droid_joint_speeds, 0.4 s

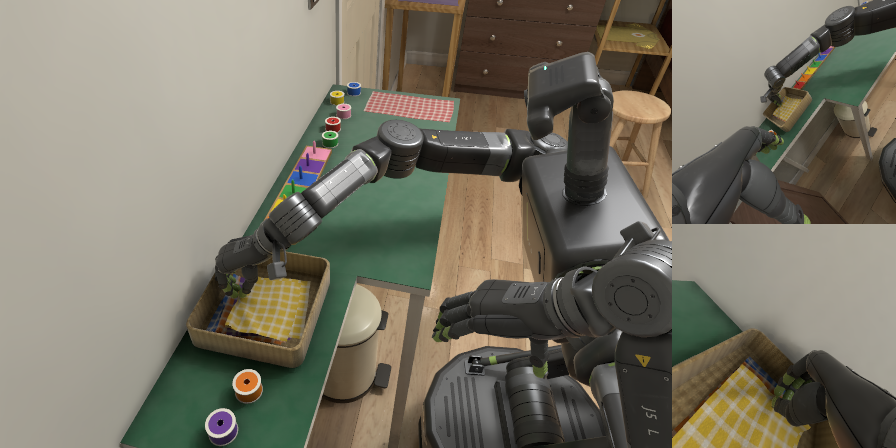R joints 112 -6 -94 52 62 -69 62, 701 100 865, 10 -1 -99, 99 5 10, 0, tips 17 38 124, 21 53 124, 5 51 122, -12 63 122, -28 65 109. L joints 127 84 -43 119 123 -110 21, 286 336 1083, 0 0 -100, -86 52 0, 96, tips 15 12 123, 21 -106 124, 4 -106 125, -13 -107 122, -28 -104 102. Torso joints 132. Base. Camera 446 702 1598, 7 -74 -67, -100 -9 -1

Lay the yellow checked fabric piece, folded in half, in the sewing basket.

[0.00, 0.00, 0.00, 0.00, 0.00, 0.00, 0.00, 0.76, -0.010, -0.038, 0.004, -0.002, 0.043, 0.008, -0.003, 0.036, 0.008, 0.000, 0.003, 0.000, -0.002, 0.004, 0.000, 0.00, 0.00, 0.00, 0.00, 0.00, 0.00, 0.00, 0.00, 0.000, 0.000, 0.000, 0.000, 0.000, 0.000, 0.000, 0.000, 0.000, 0.000, 0.000, 0.000, 0.000, 0.000, 0.000, 0.000, 0.000, 0.000, 0.000]
